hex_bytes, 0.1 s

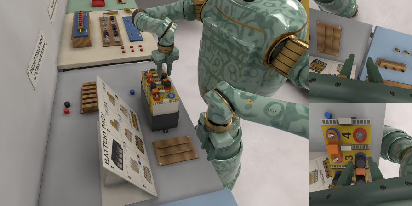R 49 574 819, -1 100 0, 90 1 44, 36. L 168 557 388, 0 100 0, 24 0 -97, 32. Base. Camera 772, 1 68 74, 100 -1 0

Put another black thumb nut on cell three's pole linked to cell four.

8007FB7F3800800800ACB800800800800800800B5C800800800
